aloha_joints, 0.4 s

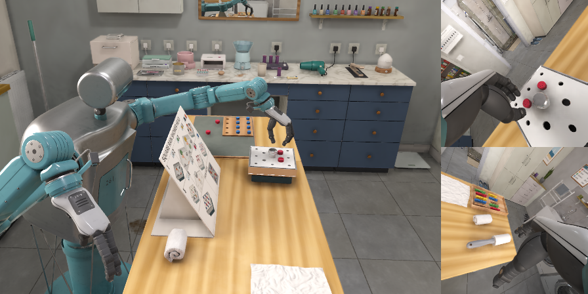R joints 145 84 -82 95 -106 105 -148, 466 -553 1073, 0 0 -100, 87 -50 0, 96, tips 15 -12 123, 21 106 124, 4 106 125. L joints 112 45 -74 73 71 -76 25, 710 314 955, 0 0 -100, -100 4 0, 27, tips 15 -26 124, 24 -68 125, 7 -68 126. Torso joints 136. Base. Camera 836 -1047 1588, -23 87 -44, 97 26 1
[1.956, 0.778, -1.286, 1.272, 1.244, -1.324, 0.444, 0.29, 0.015, -0.026, 0.124, 0.024, -0.068, 0.125, 0.007, -0.068, 0.126, 2.525, 1.472, -1.428, 1.664, -1.856, 1.830, -2.587, 1.00, 0.015, -0.012, 0.123, 0.021, 0.106, 0.124, 0.004, 0.106, 0.125, 0.136, 0.000, 0.000, 0.000]

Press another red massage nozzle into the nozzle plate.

[1.951, 1.040, -1.244, 1.614, 1.237, -1.441, 0.622, 0.29, 0.015, -0.025, 0.124, 0.024, -0.068, 0.125, 0.007, -0.069, 0.125, 2.524, 1.472, -1.429, 1.664, -1.855, 1.829, -2.587, 1.00, 0.015, -0.012, 0.123, 0.021, 0.106, 0.124, 0.004, 0.106, 0.125, 0.136, 0.000, 0.000, 0.000]
